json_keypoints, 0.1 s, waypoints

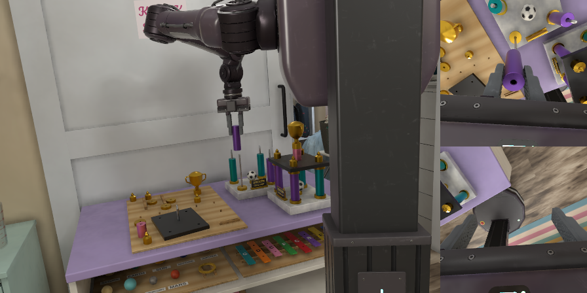R 407 -178 335, 0 0 -100, 0 -100 0, 110. L 483 293 251, 0 0 -100, -14 -99 0, 27. Base. Camera -740 181 459, 97 14 -21, 12 -99 -9
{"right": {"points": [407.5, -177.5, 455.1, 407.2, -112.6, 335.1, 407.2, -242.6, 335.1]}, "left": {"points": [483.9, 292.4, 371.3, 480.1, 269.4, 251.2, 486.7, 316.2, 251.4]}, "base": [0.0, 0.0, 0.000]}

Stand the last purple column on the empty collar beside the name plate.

{"right": {"points": [407.2, -177.5, 455.2, 407.0, -112.5, 335.1, 407.0, -242.5, 335.2]}, "left": {"points": [487.2, 287.5, 364.6, 484.3, 268.0, 244.6, 489.7, 306.6, 244.5]}, "base": [-0.2, 0.4, 0.001]}
